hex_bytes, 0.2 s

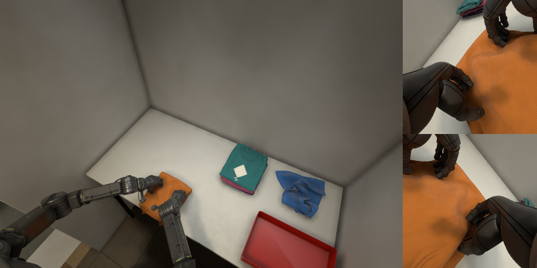R -132 1049 404, 1 100 3, 22 -3 98, 41, tips 12 13 104, 18 66 106, 3 67 105, -11 67 102, -23 69 92. L -244 1047 470, 3 100 2, -72 3 -69, 42, tips 13 -12 105, 18 -66 106, 4 -66 105, -11 -67 102, -23 -69 92. Base. Camera 1069, -1 78 62, 100 1 0

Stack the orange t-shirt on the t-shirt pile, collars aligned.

7FB81080D8008008007EA8008008008008008008008008008008008008008008007FD7F280A8008008007968008008008007FC7F37F17FE7FF80080080080080080071A7F9800
